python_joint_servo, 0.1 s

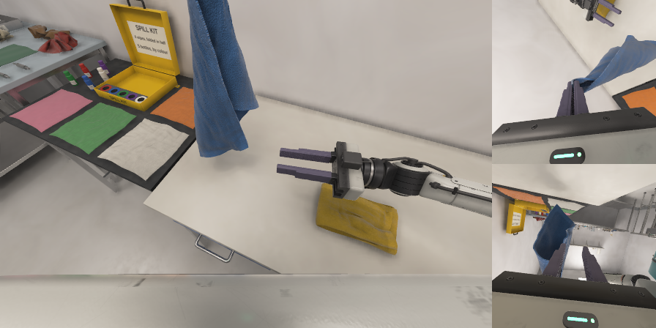R joints 49 73 -82 116 2 31 -124, 403 -93 1001, 26 96 -10, -97 26 0, 40. L joints 119 39 -68 87 112 -78 -95, 499 58 1378, 42 -66 -63, -21 60 -77, 3. Torso joints 392. Base. Head 0 54. Camera 143 0 1351, 58 0 -81, 0 -100 0
right.servo_j([0.860, 1.266, -1.425, 2.022, 0.026, 0.547, -2.157])
right.gripper.move(0.040)
left.servo_j([2.071, 0.672, -1.179, 1.513, 1.959, -1.364, -1.650])
left.gripper.move(0.003)
torso.move(0.392)
base.move(0.000, 0.000, 0.000)
head.move(-0.002, 0.950)

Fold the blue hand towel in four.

right.servo_j([0.840, 1.284, -1.417, 2.034, 0.040, 0.557, -2.178])
left.servo_j([2.039, 0.645, -1.148, 1.431, 2.013, -1.408, -1.790])
left.gripper.move(0.000)
head.move(0.001, 0.950)
